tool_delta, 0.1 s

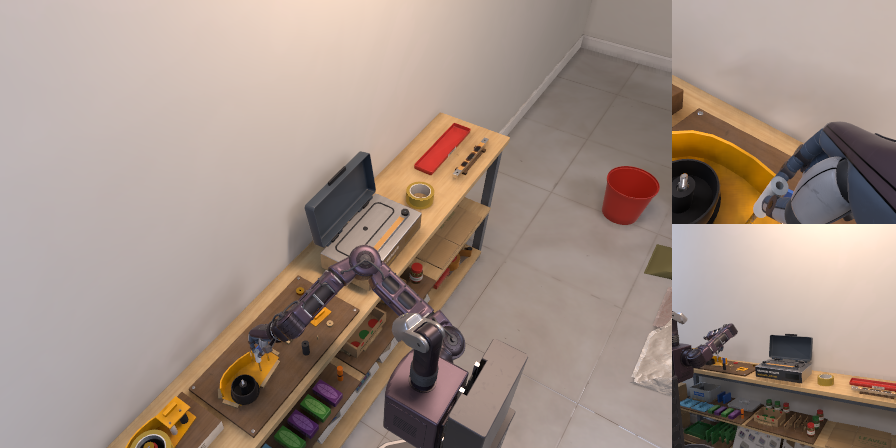R -277 1492 939, -18 96 -19, -76 -2 65, 3, tips 14 29 104, 14 51 105, 5 38 53, -8 35 47, -18 35 43. Base. Camera 2390, -2 72 70, 100 3 0

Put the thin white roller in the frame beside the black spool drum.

R498499506500500500497t503516494i501486494m500500500r500499501l500500500 B500500500
